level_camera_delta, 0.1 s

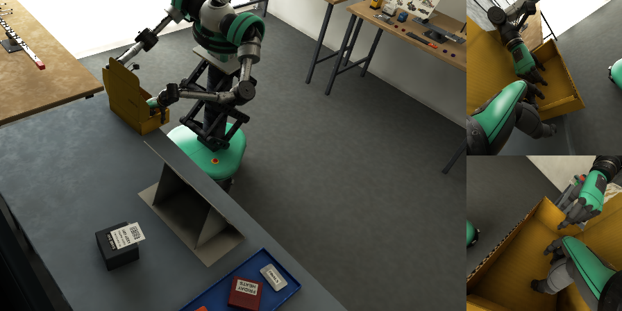R -323 1241 1506, 0 100 -1, 72 -1 -69, 41, tips 16 8 125, 15 83 126, 6 43 74, -10 41 66, -21 39 59. L -209 1195 1418, 0 100 -2, 85 -1 -52, 41, tips 15 -8 125, 15 -85 126, 6 -44 77, -10 -41 64, -21 -40 58. Base. Camera 2059, 9 70 71, 99 -12 0

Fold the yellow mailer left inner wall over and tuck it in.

R499524503501500498485t503512500i501494500m500500500l500500500 L498462497504487501499t500500500i499500500m500501500r500500501l500500501 B500500500
